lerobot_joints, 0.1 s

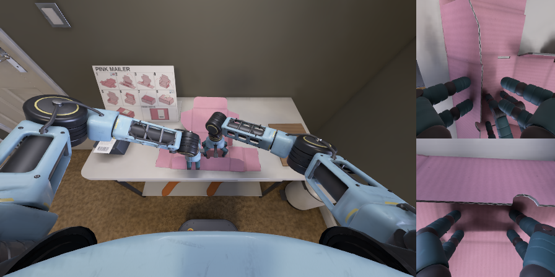R joints 58 15 -82 76 60 -81 -30, 472 -32 17, 0 0 -100, 0 100 0, 73, tips 18 -46 131, 19 44 131, -19 44 131, -19 -45 131. L joints 87 24 -120 108 55 -61 -83, 435 62 43, 31 -1 -95, 95 0 31, 38, tips 19 27 112, 19 -27 111, -19 -26 110, -19 27 111. Torso joints 697. Base. Head 0 55. Camera 122 0 636, 57 0 -82, 0 -100 0
{"right_j1.pos": 58.1, "right_j2.pos": 15.0, "right_j3.pos": -82.2, "right_j4.pos": 75.6, "right_j5.pos": 60.2, "right_j6.pos": -81.4, "right_j7.pos": -29.5, "right_grip.pos": 66, "right_thumb_x.pos": 18.2, "right_thumb_y.pos": -45.6, "right_thumb_z.pos": 130.9, "right_index_x.pos": 18.6, "right_index_y.pos": 43.8, "right_index_z.pos": 130.9, "right_middle_x.pos": -18.6, "right_middle_y.pos": 43.6, "right_middle_z.pos": 131.0, "right_ring_x.pos": -18.6, "right_ring_y.pos": -44.9, "right_ring_z.pos": 131.0, "left_j1.pos": 86.5, "left_j2.pos": 24.3, "left_j3.pos": -120.1, "left_j4.pos": 107.5, "left_j5.pos": 55.5, "left_j6.pos": -61.4, "left_j7.pos": -82.7, "left_grip.pos": 34, "left_thumb_x.pos": 18.6, "left_thumb_y.pos": 27.2, "left_thumb_z.pos": 111.5, "left_index_x.pos": 18.6, "left_index_y.pos": -27.2, "left_index_z.pos": 111.5, "left_middle_x.pos": -18.6, "left_middle_y.pos": -25.7, "left_middle_z.pos": 110.0, "left_ring_x.pos": -18.6, "left_ring_y.pos": 26.8, "left_ring_z.pos": 111.4, "t1.pos": 697.0, "forward.pos": 0.0, "left.pos": 0.0, "turn_left.pos": 0.0, "pan.pos": 0.0, "tilt.pos": 55.1}

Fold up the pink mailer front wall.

{"right_j1.pos": 57.5, "right_j2.pos": 14.9, "right_j3.pos": -82.6, "right_j4.pos": 74.6, "right_j5.pos": 59.9, "right_j6.pos": -80.4, "right_j7.pos": -30.0, "right_grip.pos": 52, "right_thumb_x.pos": 18.2, "right_thumb_y.pos": -43.6, "right_thumb_z.pos": 131.9, "right_index_x.pos": 18.6, "right_index_y.pos": 40.8, "right_index_z.pos": 131.9, "right_middle_x.pos": -18.6, "right_middle_y.pos": 40.6, "right_middle_z.pos": 132.0, "right_ring_x.pos": -18.6, "right_ring_y.pos": -40.8, "right_ring_z.pos": 132.0, "left_j1.pos": 87.9, "left_j2.pos": 25.4, "left_j3.pos": -119.5, "left_j4.pos": 113.7, "left_j5.pos": 56.1, "left_j6.pos": -65.1, "left_j7.pos": -79.4, "left_grip.pos": 34, "left_thumb_x.pos": 18.6, "left_thumb_y.pos": 26.8, "left_thumb_z.pos": 111.2, "left_index_x.pos": 18.6, "left_index_y.pos": -26.9, "left_index_z.pos": 111.1, "left_middle_x.pos": -18.6, "left_middle_y.pos": -26.7, "left_middle_z.pos": 111.0, "left_ring_x.pos": -18.6, "left_ring_y.pos": 26.9, "left_ring_z.pos": 111.2, "t1.pos": 696.2, "forward.pos": 0.0, "left.pos": 0.0, "turn_left.pos": 0.0, "pan.pos": -0.2, "tilt.pos": 55.0}
